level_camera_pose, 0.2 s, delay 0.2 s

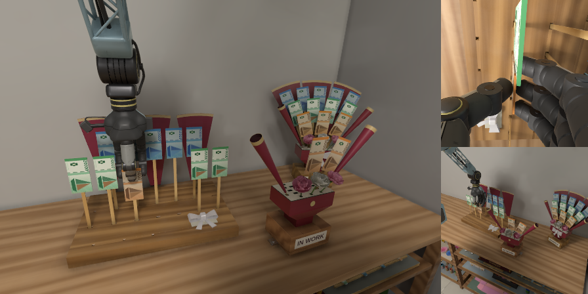R -239 289 603, -2 100 7, -29 -7 95, 1, tips 0 -14 176, 30 9 179, 0 11 179, -30 9 179. Base. Camera 490, 1 33 94, 100 -3 0
R440572401498600507471493595001t500500500i500500500m500500500r500500500 B500500500

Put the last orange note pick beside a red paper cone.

R440569401498600507471493595000t500511495i500492497m500493497r500493497
